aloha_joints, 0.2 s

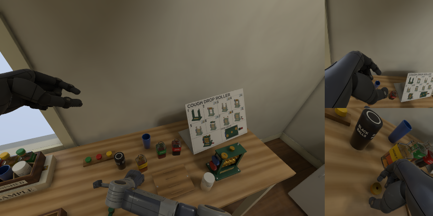R joints -33 37 -49 54 -10 -78 88, 433 155 18, 0 0 -100, 99 -16 0, 25, tips 15 19 124, 15 75 125, 6 43 74, -10 40 65, -22 39 60. L joints 70 84 -20 128 90 -98 100, 378 205 572, 41 -71 -57, -87 -50 0, 19, tips 15 -23 124, 15 -70 126, 6 -44 74, -10 -40 66, -21 -39 59. Torso joints 720. Base. Camera 119 6 753, 78 3 -63, 4 -100 0
[1.225, 1.458, -0.355, 2.231, 1.571, -1.717, 1.745, 0.20, 0.015, -0.023, 0.124, 0.015, -0.070, 0.126, 0.006, -0.044, 0.074, -0.010, -0.040, 0.066, -0.021, -0.039, 0.059, -0.581, 0.651, -0.862, 0.938, -0.171, -1.356, 1.538, 0.26, 0.015, 0.019, 0.124, 0.015, 0.075, 0.125, 0.006, 0.043, 0.074, -0.010, 0.040, 0.065, -0.022, 0.039, 0.060, 0.720, 0.000, 0.000, 0.000]

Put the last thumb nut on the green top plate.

[1.225, 1.458, -0.355, 2.231, 1.571, -1.717, 1.745, 0.19, 0.015, -0.023, 0.125, 0.015, -0.070, 0.126, 0.006, -0.043, 0.074, -0.010, -0.040, 0.065, -0.021, -0.040, 0.059, -0.581, 0.651, -0.862, 0.938, -0.171, -1.356, 1.538, 0.19, 0.015, 0.024, 0.124, 0.015, 0.071, 0.125, 0.006, 0.043, 0.074, -0.010, 0.040, 0.066, -0.021, 0.039, 0.060, 0.720, 0.000, 0.000, 0.000]
